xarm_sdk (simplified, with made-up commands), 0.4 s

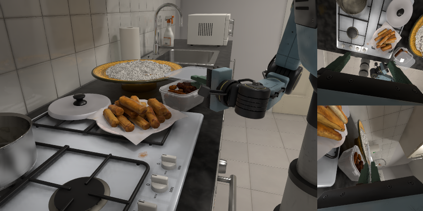R 299 -224 117, 74 -68 -2, 2 0 100, 7. L 421 14 395, 0 0 -100, 0 -100 0, 110. Camera 203 464 322, 28 -88 -38, -96 -29 -1
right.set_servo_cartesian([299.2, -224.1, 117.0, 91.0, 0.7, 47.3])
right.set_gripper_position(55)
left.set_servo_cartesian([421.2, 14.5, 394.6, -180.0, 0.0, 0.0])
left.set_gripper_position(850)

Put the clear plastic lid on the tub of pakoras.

right.set_servo_cartesian([297.4, -226.5, 116.0, 91.0, 0.7, 46.3])
right.set_gripper_position(0)
left.set_servo_cartesian([421.5, 14.5, 394.4, -180.0, 0.0, 0.0])
